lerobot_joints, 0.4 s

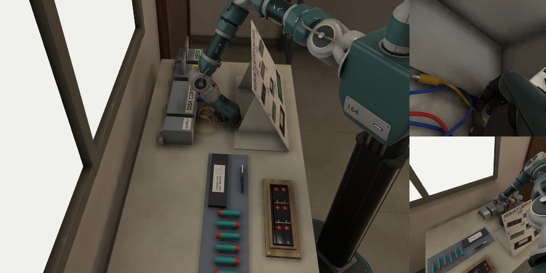R joints 38 93 -95 94 -61 64 28, 154 -455 -3, -1 1 -100, -67 74 1, 0, tips 18 39 107, 19 53 109, 6 43 74, -10 40 66, -21 39 59. Torso joints 741. Base. Camera 826 384 1012, -39 -58 -71, -83 56 1
{"j1.pos": 38.3, "j2.pos": 93.2, "j3.pos": -94.7, "j4.pos": 94.2, "j5.pos": -60.9, "j6.pos": 63.8, "j7.pos": 28.2, "grip.pos": 0, "thumb_x.pos": 17.5, "thumb_y.pos": 38.8, "thumb_z.pos": 107.4, "index_x.pos": 19.0, "index_y.pos": 53.2, "index_z.pos": 108.7, "middle_x.pos": 6.2, "middle_y.pos": 43.3, "middle_z.pos": 74.3, "ring_x.pos": -9.9, "ring_y.pos": 40.0, "ring_z.pos": 66.2, "little_x.pos": -20.9, "little_y.pos": 39.2, "little_z.pos": 59.2, "t1.pos": 740.5, "forward.pos": 0.0, "left.pos": 0.0, "turn_left.pos": 0.0}

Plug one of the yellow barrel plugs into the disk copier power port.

{"j1.pos": 38.3, "j2.pos": 93.1, "j3.pos": -94.8, "j4.pos": 94.0, "j5.pos": -60.9, "j6.pos": 63.4, "j7.pos": 28.0, "grip.pos": 0, "thumb_x.pos": 18.5, "thumb_y.pos": 47.1, "thumb_z.pos": 102.7, "index_x.pos": 20.9, "index_y.pos": 44.3, "index_z.pos": 104.0, "middle_x.pos": 6.2, "middle_y.pos": 43.3, "middle_z.pos": 71.3, "ring_x.pos": -9.9, "ring_y.pos": 40.0, "ring_z.pos": 63.2, "little_x.pos": -20.9, "little_y.pos": 39.3, "little_z.pos": 57.3, "t1.pos": 740.4, "forward.pos": -0.1, "left.pos": 0.1, "turn_left.pos": 0.0}
